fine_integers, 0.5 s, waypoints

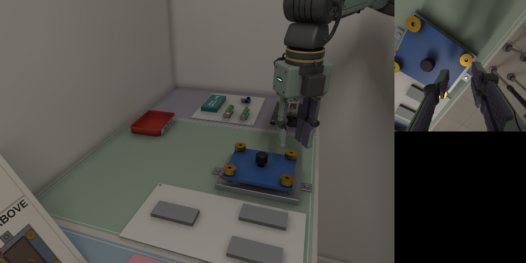R 624 -11 917, 1 0 -100, -91 -41 -1, 35. Camera 709 532 1204, 17 -87 -46, -98 -18 -3
62352,-1085,91657,-26372,16973,-53,3525

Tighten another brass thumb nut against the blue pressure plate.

63372,4902,90970,-31289,2316,-4,3525
